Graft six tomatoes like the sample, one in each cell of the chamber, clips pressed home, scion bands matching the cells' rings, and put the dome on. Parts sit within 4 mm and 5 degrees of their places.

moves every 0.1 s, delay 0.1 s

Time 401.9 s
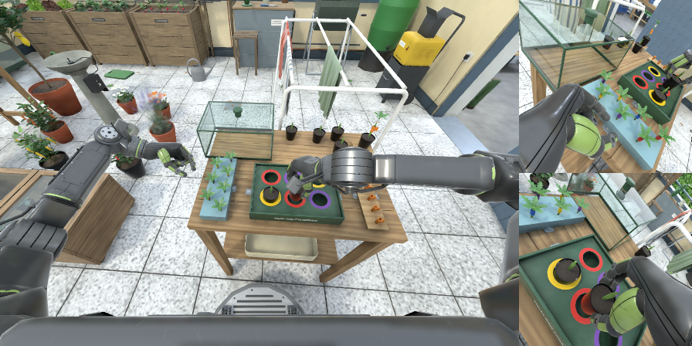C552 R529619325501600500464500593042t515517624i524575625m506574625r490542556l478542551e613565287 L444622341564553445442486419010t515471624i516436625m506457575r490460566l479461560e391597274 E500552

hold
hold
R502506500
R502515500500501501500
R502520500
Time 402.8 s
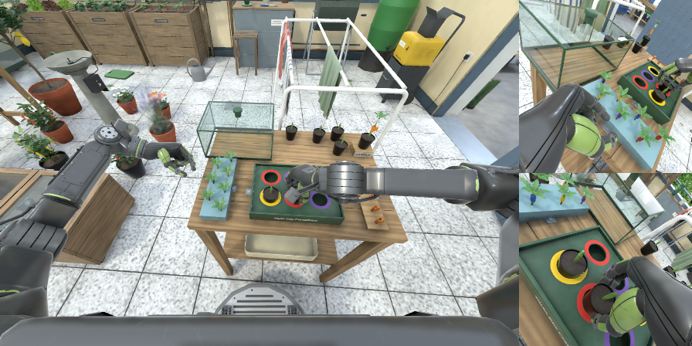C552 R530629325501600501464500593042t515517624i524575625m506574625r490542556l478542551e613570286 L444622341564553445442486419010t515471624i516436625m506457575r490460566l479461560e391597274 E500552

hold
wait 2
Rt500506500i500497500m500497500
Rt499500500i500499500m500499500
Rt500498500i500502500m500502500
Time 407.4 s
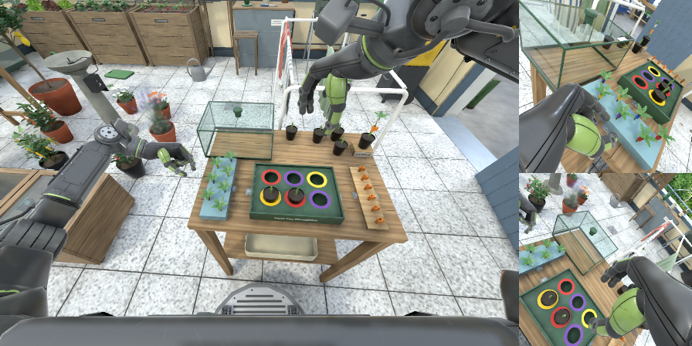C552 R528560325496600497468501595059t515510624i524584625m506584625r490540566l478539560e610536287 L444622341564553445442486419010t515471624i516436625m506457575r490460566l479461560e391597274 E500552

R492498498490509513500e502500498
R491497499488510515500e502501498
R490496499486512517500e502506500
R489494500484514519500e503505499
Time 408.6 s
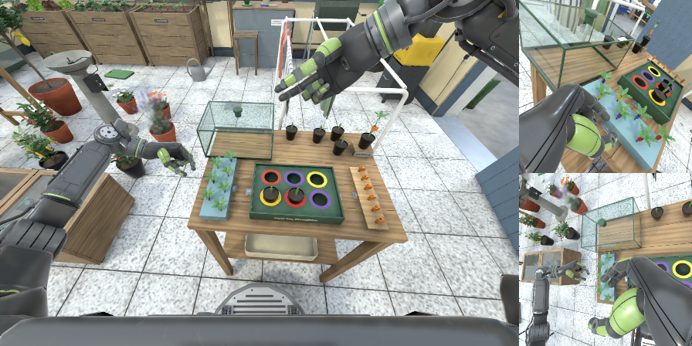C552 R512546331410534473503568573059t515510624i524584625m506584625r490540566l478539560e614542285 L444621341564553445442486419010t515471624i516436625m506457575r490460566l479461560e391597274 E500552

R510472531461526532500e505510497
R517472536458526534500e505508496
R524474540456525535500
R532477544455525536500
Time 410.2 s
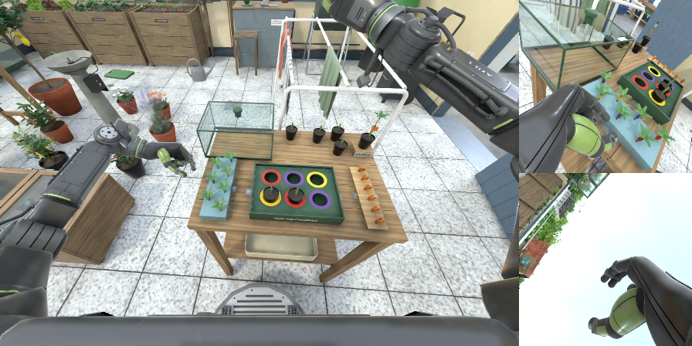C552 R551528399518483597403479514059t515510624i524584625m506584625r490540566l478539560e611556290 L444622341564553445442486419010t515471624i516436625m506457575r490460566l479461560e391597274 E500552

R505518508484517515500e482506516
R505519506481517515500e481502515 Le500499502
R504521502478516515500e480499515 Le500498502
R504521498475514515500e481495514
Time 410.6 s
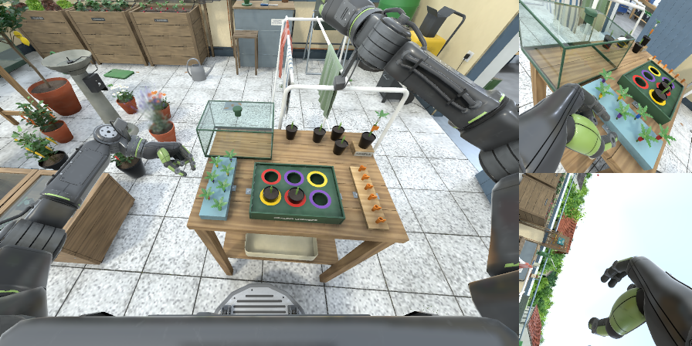C552 R554537403543513589417466545059t515510624i524584625m506584625r490540566l478539560e604558296 L444621341564553445442486419010t515471624i516436625m506457575r490460566l479461560e390596274 E500552

R507526495472513514500e483495512
R512523492472512514500e486494510
R520521490472510514500e490493506 Le501498501
R529519490473510515500
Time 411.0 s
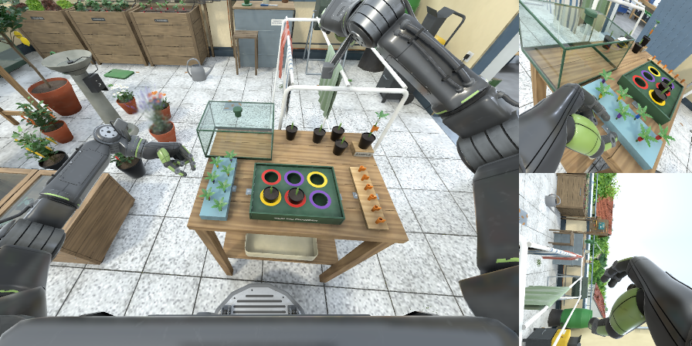C552 R557549400552554566436473572059t515510624i524584625m506584625r490540566l478539560e597557300 L444622341564553445442486419010t515471624i516436625m506457575r490460566l479461560e391596274 E500552

R535515489476509516500
R535511488479508517500
R531508487481506517500
R525505486483504517500
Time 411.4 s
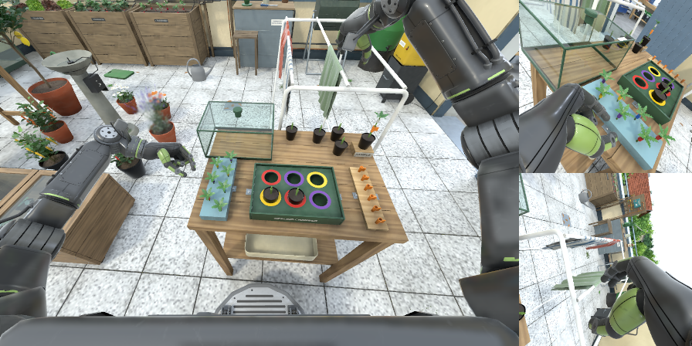C552 R570558395542584535451489587059t515510624i524584625m506584625r490540566l478539560e597554300 L444622341565553445443486419010t515471624i516436625m506457575r490460566l479461560e390596274 E500552

R520503486486503516500
R516501487488502515500
R512500487490501513500
R509498488492500512500
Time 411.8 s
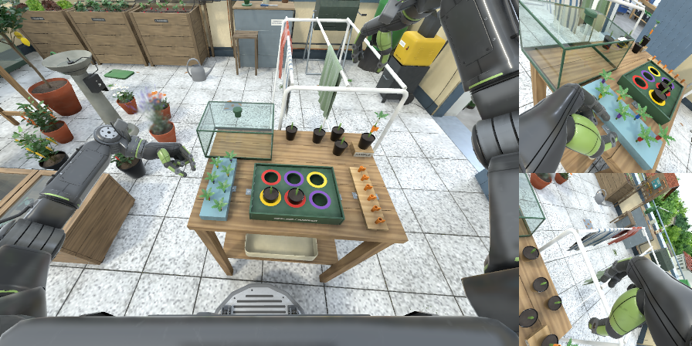C552 R578561388521597513457497590059t515510624i524584625m506584625r490540566l478539560e598552299 L444622341564553445443486419010t515471624i516436625m506457575r490460566l479461560e390596274 E500552

R507498489493499510500e502494498
R505498491494499508500
R504498493496500506500
R502497495498500505500
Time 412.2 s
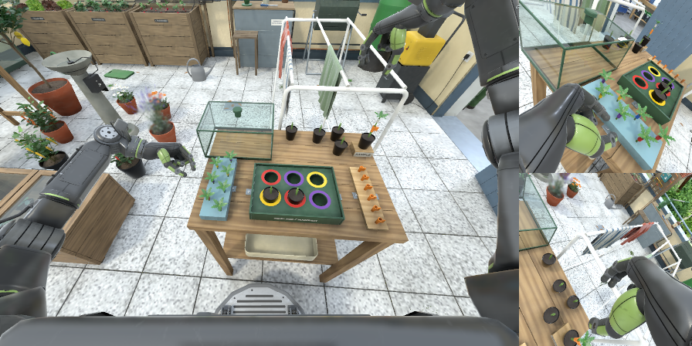C552 R580561384505600502456501590059t515510624i524584625m506584625r490540566l478539560e600550298 L444622341564553445443486419010t515471624i516436625m506457575r490460566l479461560e390596274 E500552

hold
R501499498
hold
hold
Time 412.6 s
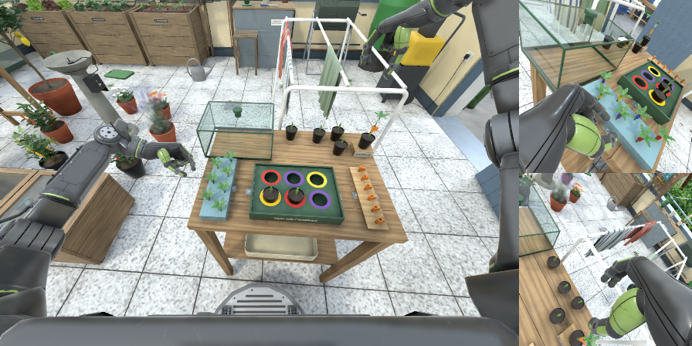C552 R581560383501600500456500590059t515510624i524584625m506584625r490540566l478539560e600550298 L444622341564553445442486419010t515471624i516436625m506457575r490460566l479461560e390596274 E500552

R500510498
R500523498
R500534499
R500539499
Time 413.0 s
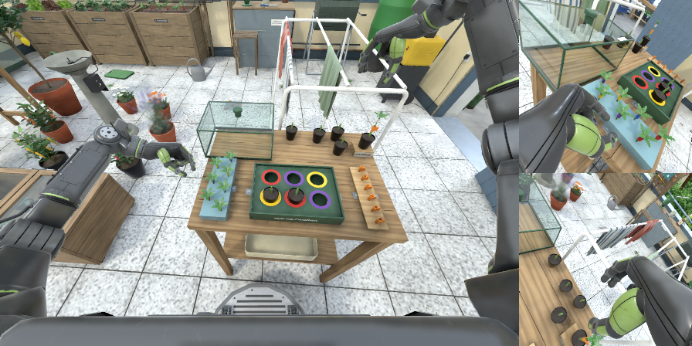C552 R581567383501600500456500590059t515510624i524584625m506584625r490540566l478539560e602554297 L444622341564553445442486419010t515471624i516436625m506457575r490460566l479461560e390596274 E500552

R501542499
R500542498
R500542498
R500543498e506518493
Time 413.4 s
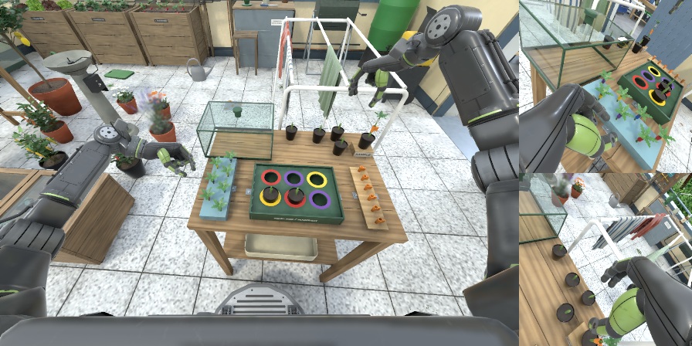C552 R581585383501600500456500590059t515510624i524584625m506584625r490540566l478539560e605564294 L444622341564553445443486419010t515471624i516436625m506457575r490460566l479461560e390596274 E500552

R500543499e504517494
R500542499
R500542499
R500540498
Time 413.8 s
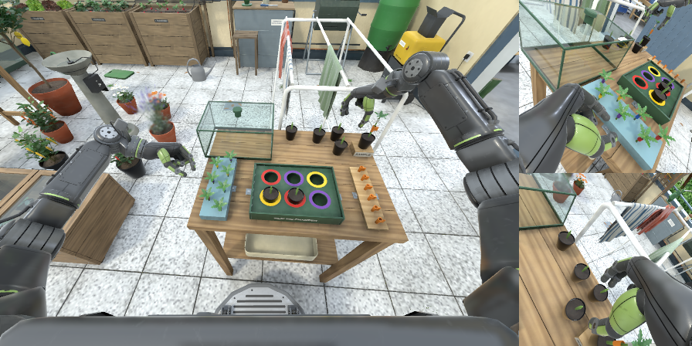C552 R581604383501600500456501590059t515510624i524584625m506584625r490540566l478539560e607573291 L444621341564553445442486419010t515471624i516436625m506457575r490460566l479461560e390596274 E500552

R500534498499500500500
R500524499
R500512499
hold
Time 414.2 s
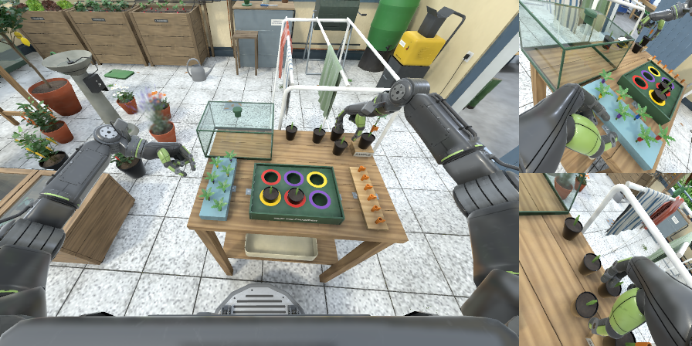C552 R581617382501600499456501590059t515510624i524584625m506584625r490540566l478539560e607579289 L444621341564553445443486419010t515471624i516436625m506457575r490460566l479461560e390596274 E500552

R500499499
hold
R499500499t500498500i500502500m501503500
R499507498501500500500
R500516498
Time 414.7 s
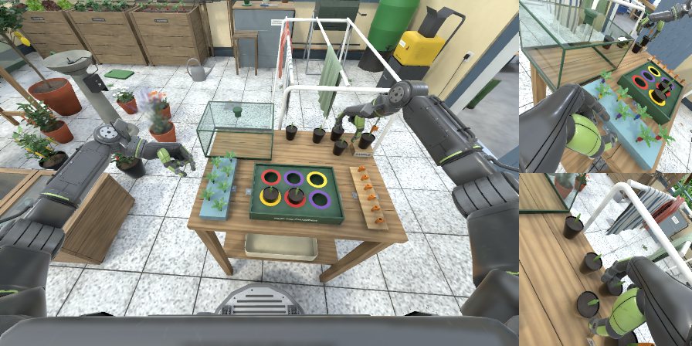C552 R581618383501600499456501590061t515509624i524585625m506585625r490540566l478539560e607580289 L444621341564553445443486419010t515471624i516436625m506457575r490460566l479461560e390596274 E500552

R501521498m500501500
R500523498
R499521499
R500516499501500500500
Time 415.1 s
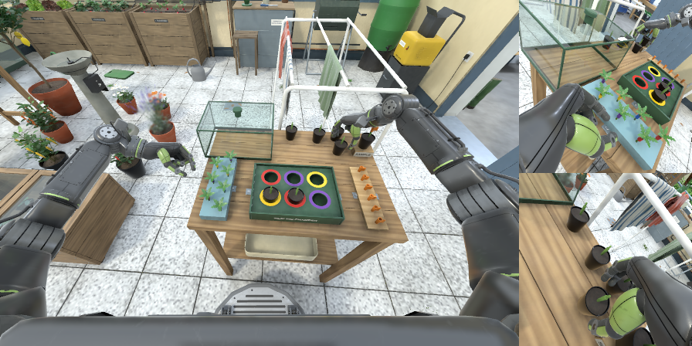C552 R581628382501600500456501590063t514508624i524586625m507586625r490540566l478539560e606584288 L444621341564553445443486419010t515471624i516436625m506457575r490460566l479461560e390596274 E500552

R500508499
hold
hold
Rt501505500i500495500m500495500
hold
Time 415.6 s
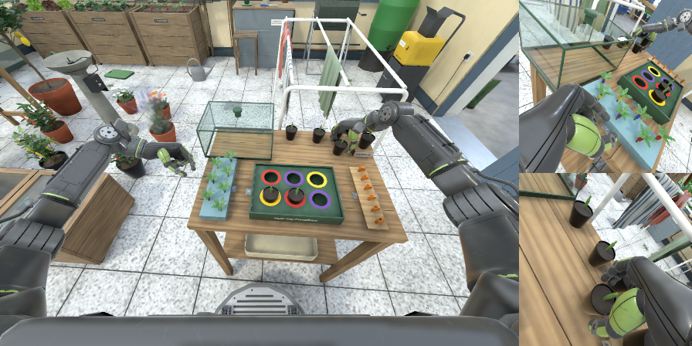C552 R581631382501600501456500590063t514508624i524586625m507586625r490540566l478539560e606586287 L444621341564553445442486419010t515471624i516436625m506457575r490460566l479461560e390596274 E500552

Ri500495500m500495500
Rt500504500i500495500m500495500
Rt500504500i500495500m500495500
Rt500504500i500495500m500495500
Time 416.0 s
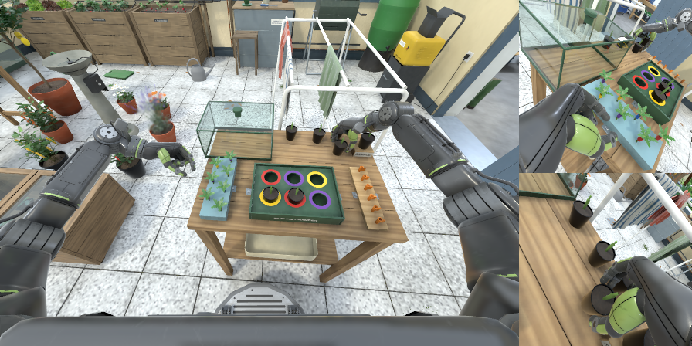C552 R581631382501600501456500590053t515513624i524580625m506581625r490540566l478539560e606586287 L444622341564553445442486419010t515471624i516436625m506457575r490460566l479461560e390596274 E500552

Rt500504500i500495500m500495500
Rt500504500i500495500m500495500
Rt500499500i499500500m500498500
Rt500504499i499499499m500499499
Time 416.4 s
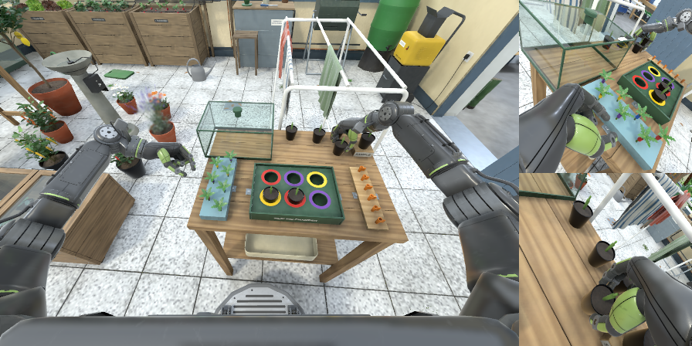C552 R581631382501600501456500590044t515515625i524575626m506575626r490540566l478539560e606586287 L444621341564553445442486419010t515471624i516436625m506457575r490460566l479461560e390596274 E500552

Rt500509499i499497499m500497499r500500498l501501498
Rt501513498i500495499m500495498r500500497
R500497498l501501497
R500487497i500493500m500494499r500500497
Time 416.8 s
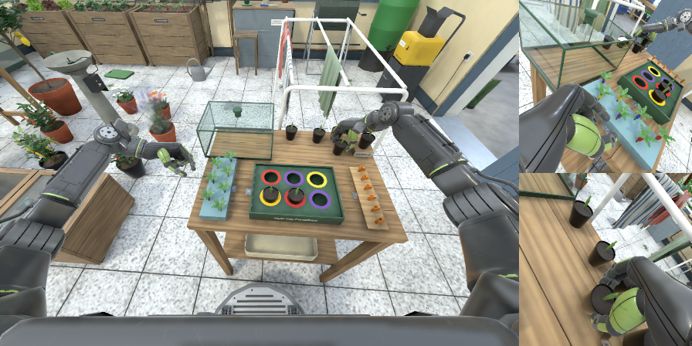C552 R581631382501600501456500590043t515517624i524575625m506575625r490540564l479540558e606586287 L444621341564553445442486419010t515471624i516436625m506457575r490460566l479461560e390596274 E500552

R498477495r500500497l500500498
R491472484t500511499l500500498
R484473470i499494499r500500497l500500498
R480481459e522495478
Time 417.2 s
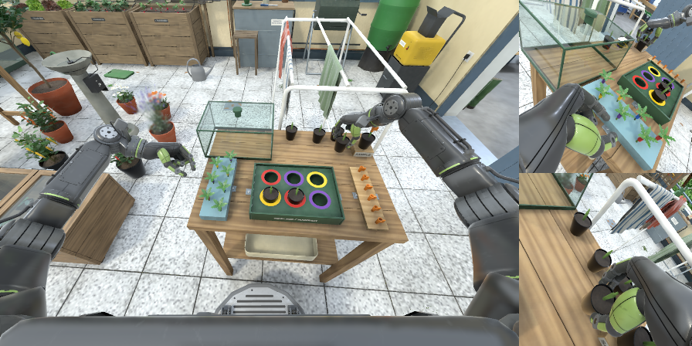C552 R578622378501600501456500590043t515517624i524574626m507575625r490540561l479540555e609583285 L444622341564553445442486419010t515471624i516436625m506457575r490460566l479461560e390596273 E500552

R476489453499500501500r500501497l500501498e521496476
R475493452e518497477
R475493452
R474494452t501512498r500501498l500501498 L500499499
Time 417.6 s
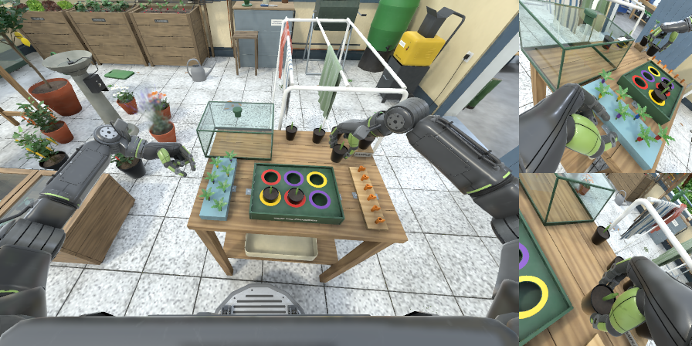C552 R568618359501600501456500590043t515517624i524574626m507575625r490541558l478541553e618582275 L444622341564553445442486419010t515471624i516436625m506457575r490460566l479461560e390596274 E500552

R474494452
R475493452
R475494453r499501499
R475496454
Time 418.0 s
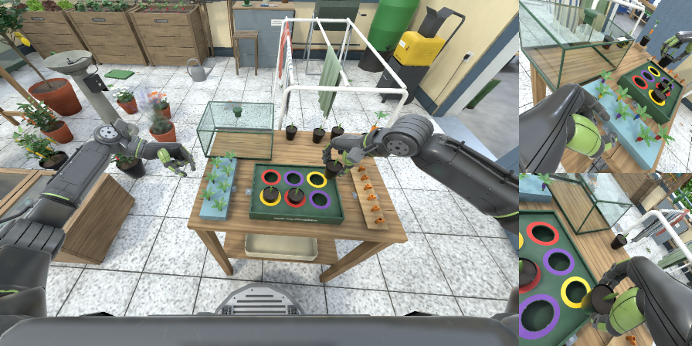C552 R557615339501600501456499590043t515517624i524574626m507575625r490541556l478542551e623580267 L444622341564553445442486419010t515471624i516436625m506457575r490460566l479461560e390596274 E500552

R478500457
R485508470
R493514485
R498511495
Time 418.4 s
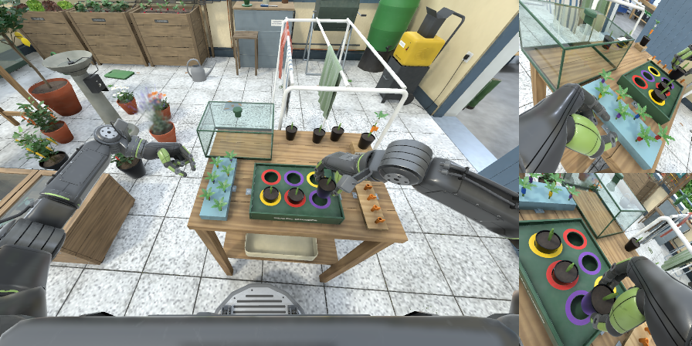C552 R549617324501600501456500590043t515517624i524574626m507575625r490542556l478542551e625581263 L444622341564553445442486419010t515471624i516436625m506457575r490460566l479461560e390596274 E500552

hold
hold
R500499499
R500500499
R500507499
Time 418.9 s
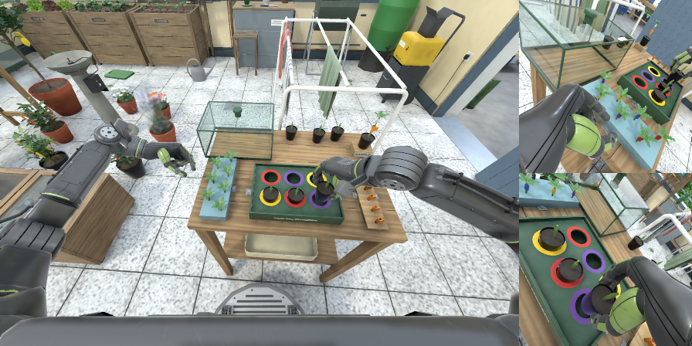C552 R549619323500600500456500590043t515517624i524574626m507575625r490542556l478542551e625582262 L444622341564553445442486419010t515471624i516436625m506457575r490460566l479461560e390596274 E500552

R499515499
R499520499
R500520499
R500516499500500499500
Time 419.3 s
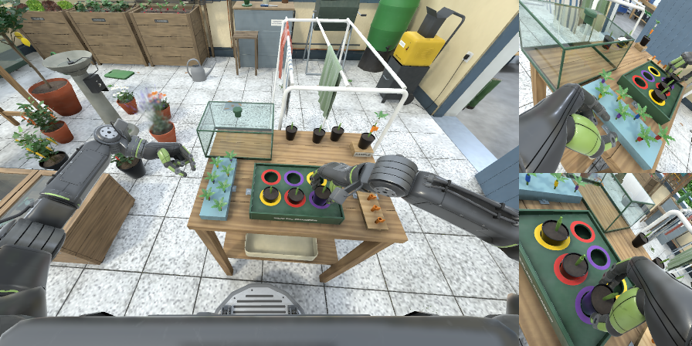C552 R548626323500600500456500590043t515517624i524574626m507575625r490542556l478542551e624584262 L444622341564553445443486419010t515471624i516436625m506457575r490460566l479461560e390596274 E500552

R500511499
R500505499
hold
hold
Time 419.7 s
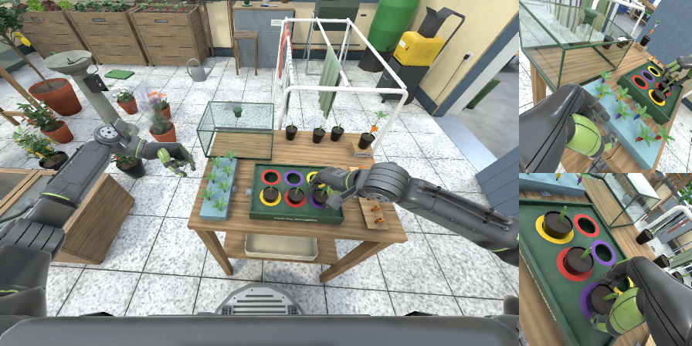C552 R548630323501600500456500590043t515517624i524574626m507575625r490542556l478542551e624586261 L444622341564553445443486419010t515471624i516436625m506457575r490460566l479461560e390596274 E500552

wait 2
Rt500506499i500497499m500497499
R500500499t500501500i500499500m500499500
Rt500498500i500502500m500502500
Rt500496500i500505500m500505500
Rt500492500i500510500m500510500r500499502l500499501
Rm500508500r501497503l500500503
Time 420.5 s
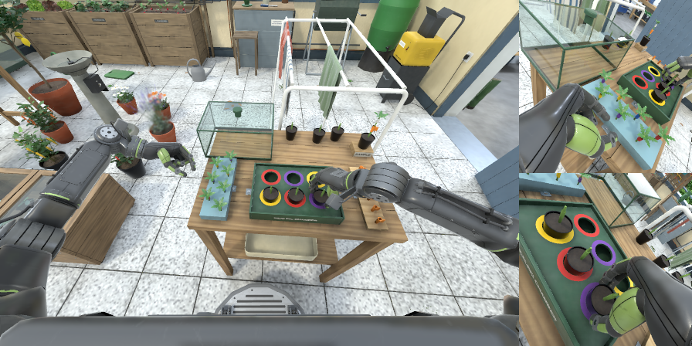C552 R548631323501600500456500590047t515514624i524576625m507577625r490542556l478542551e624586261 L444622341564553445442486419010t515471624i516436625m506457575r490460566l479461560e390596274 E500552

Rt500497500i500505500r500499506l500499504
Rm500501500
R501493500r500500503l501498505
R501483501t500501500r500500502l501498503
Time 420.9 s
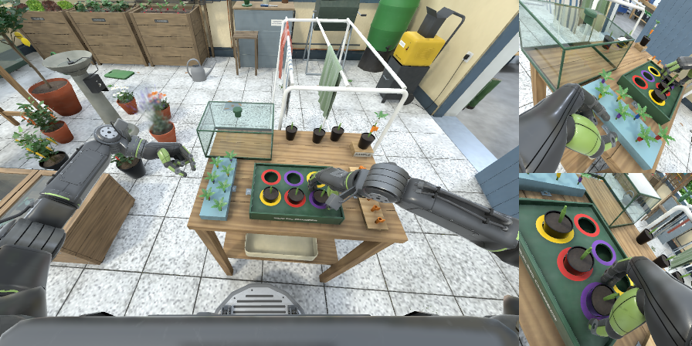C552 R548631323501600500456501590061t515509624i524584625m507584625r490540561l478541555e624586261 L444622341564553445442486419010t515471624i516436625m506457575r490460566l479461560e390596274 E500552

R502479512500502500500r500500502l501499503e499492511
R505483530500505500500r500500502e493497519
R508488543500507500500r500500502l500500501
R509491548500508500500r500500502l500500501
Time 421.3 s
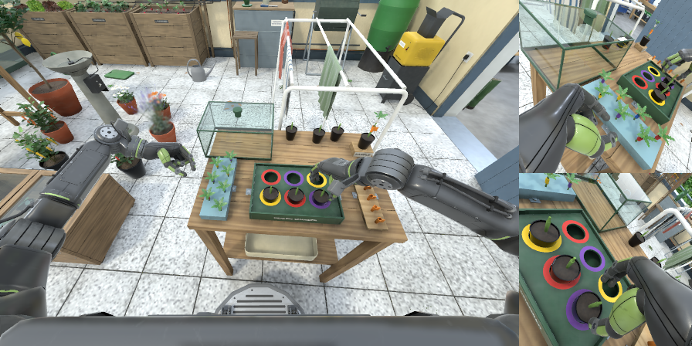C552 R550624330501600500459500591060t515510624i524584625m507584625r490540564l479539559e623584266 L444622341564553445443486419010t515471624i516436625m506457575r490460566l479461560e390596274 E500552

R510492549500508500500
R510492549500508500500
R509493548501508500500
R509493548501508500500
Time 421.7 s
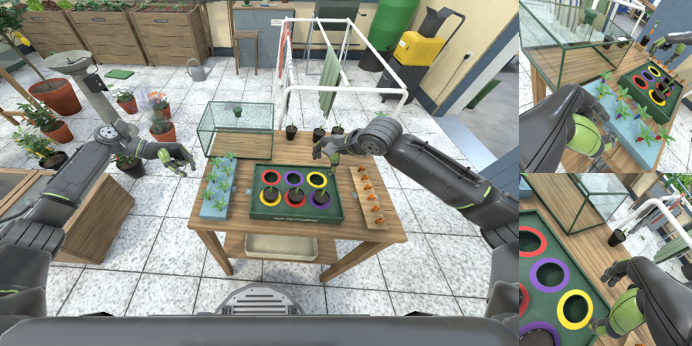C552 R554621351501600499470501595060t515510624i524584625m507584625r490540566l478539560e615586276 L444622341564553445442486419010t515471624i516436625m506457575r490460566l479461560e390596274 E500552

R510493548501508500500
R510493548501509500500
R509493549501509500500
R509493549501508500500
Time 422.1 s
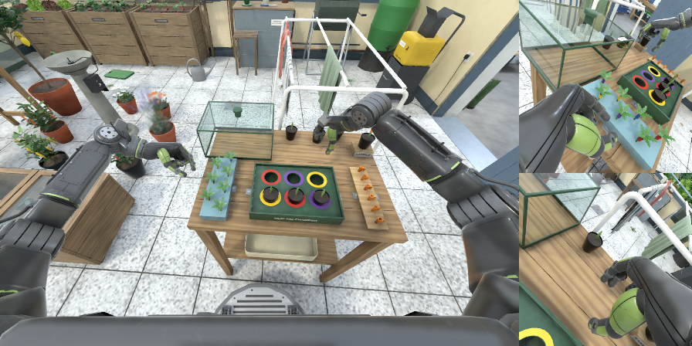C552 R558618372501600499482501598060t515510624i524584625m507584625r490540566l478539560e606585287 L444622341564553445443486419010t515471624i516436625m506457575r490460566l479461560e390596274 E500552

R510493548501508499500
R510494548501508499500
R508498539501507500500
R505506524501505500500
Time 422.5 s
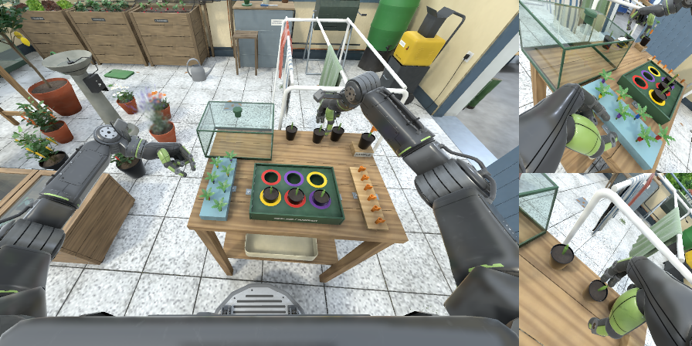C552 R562616393501600498494502600060t515510624i524584625m507584625r490540566l478539560e592580299 L444622341564553445442486419010t515471624i516436625m506457575r490460566l479461560e390596274 E500552

R503509511
hold
hold
hold
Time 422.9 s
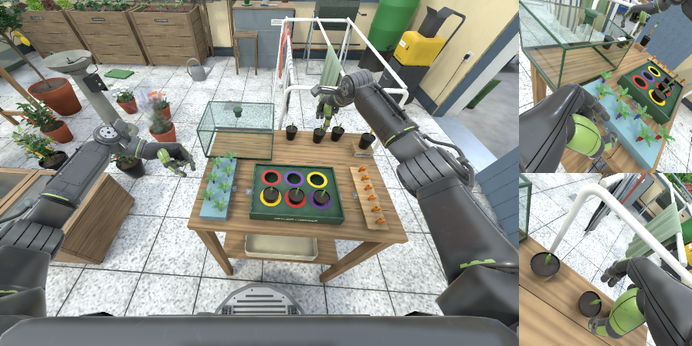C552 R563618400500600499498501600060t515510624i524584625m507584625r490540566l478539560e585578303 L444622341564553445442486419010t515471624i516436625m506457575r490460566l479461560e390596273 E500552

hold
R501508499501500499500t500498500i499502500m500502500
R502517499
R502523499i500502500
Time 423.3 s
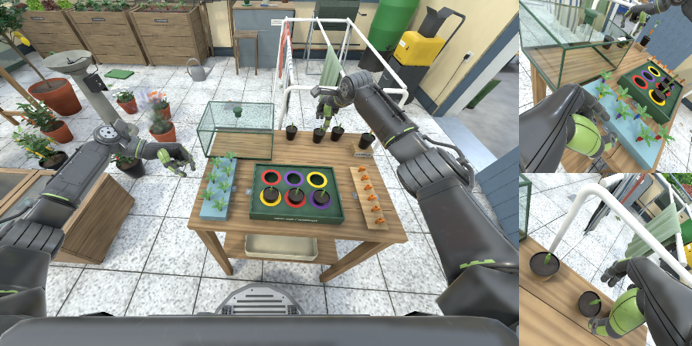C552 R563619400501600500498500600060t515509624i524584625m507585625r490540566l478539560e585579303 L444622341565553445442486419010t515471624i516436625m506457575r490460566l479461560e390596273 E500552

R501522499501500500500e498506499
R501520499
R502515499
R500508498
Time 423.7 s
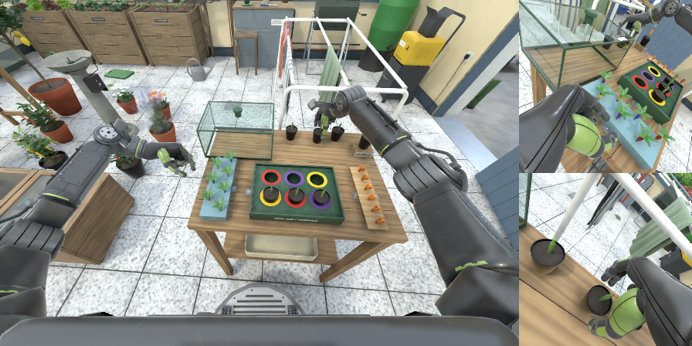C552 R564629400502600500498500600063t515508624i524586625m507586625r490540566l478539560e585582302 L444622341564553445442486419010t515471624i516436625m506457575r490460566l479461560e390596273 E500552

R500502498
hold
hold
Rt500505500i500495500m500495500
hold
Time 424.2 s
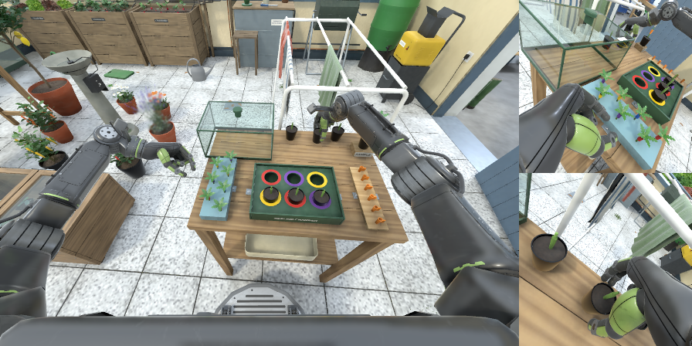C552 R564632400502600500498500600063t515508624i524586625m507586625r490540566l478539560e584583302 L444621341564553445442486419010t515471624i516436625m506457575r490460566l479461560e390596273 E500552

Rt500505500i500495500m500495500
Rt500505500i500495500m500495500
Ri500495500m500495500
Rt500504500i500495500m500495500
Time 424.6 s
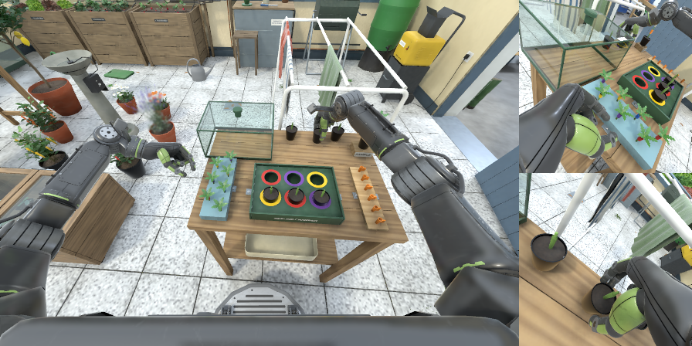C552 R564632400502600500498500600052t515513624i524581626m507580626r490540566l478539560e584583302 L444621341564553445442486419010t515471624i516436625m506457575r490460566l479461560e390596273 E500552

Rt500504500i500495500m500495500
Rt500504500i500495500m500495500
Rt500499500i500499500m500498500
Rt500504499i499498499m500498499
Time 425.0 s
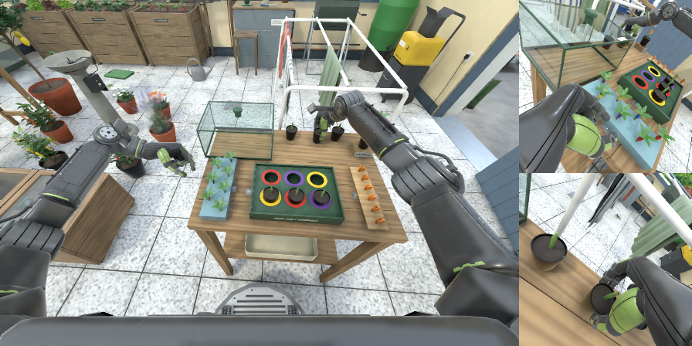C552 R564632400502600500498500600044t515516625i524575626m507575626r490540566l478539560e584583302 L444621341564553445442486419010t515471624i516436625m506457575r490460566l479461560e390596273 E500552

Rt501509499i499497499m500497499r500500498l501500498
Rt501513498i499495499m500496498r500500497
R500497499l501500497
R500487498t501512498i500494499m499494498r500500497
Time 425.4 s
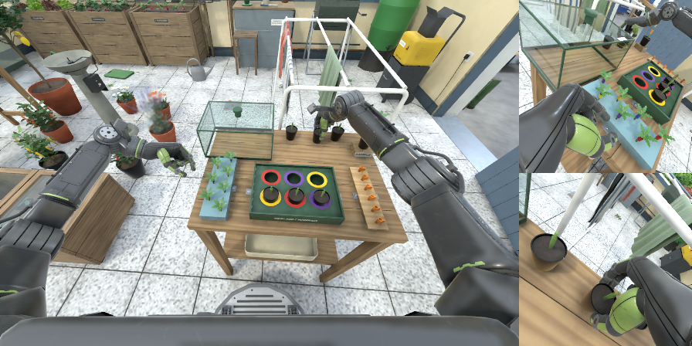C552 R564632400502600500498500600043t515517624i524575625m507575625r490540564l479539558e584583302 L444621341564553445442486419010t515471624i516436625m506457575r490460566l479461560e390596273 E500552

R498475497r500500497l501500497
R492466490t500511499
R484464481m500494499r500500497l500500498
R476471472l500500498
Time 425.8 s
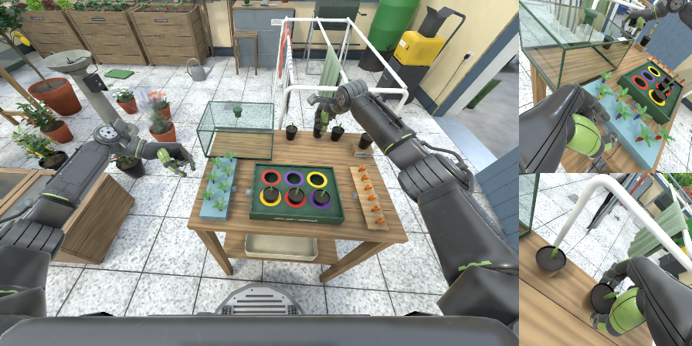C552 R561621397502600501498499600042t515517624i524575625m506574625r490540560l479539555e587581301 L444621341564553445442486419010t515471624i516436625m506457575r490460566l479461560e390596273 E500552

R469480465
R465486461r500501498l500501498
R465487461
R464488461
